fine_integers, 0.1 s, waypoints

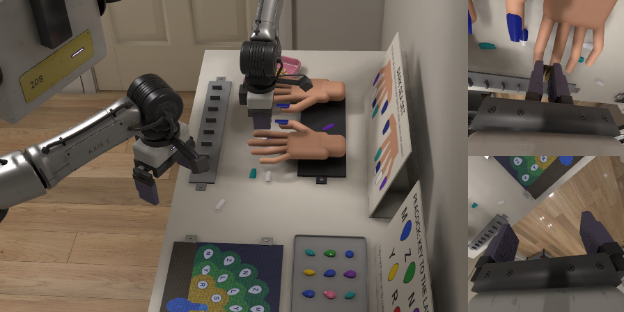R 505 -141 274, 0 0 -100, 0 -100 0, 94. L 435 253 95, 0 0 -100, 50 -87 0, 12. Base. Camera 1234 -853 1232, -46 58 -67, 81 58 -6
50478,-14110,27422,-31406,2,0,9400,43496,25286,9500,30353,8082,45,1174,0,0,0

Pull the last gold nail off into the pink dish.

50556,-14132,27471,-31416,10,-4,9400,39680,31915,9523,30346,8072,34,26,-56,-34,3
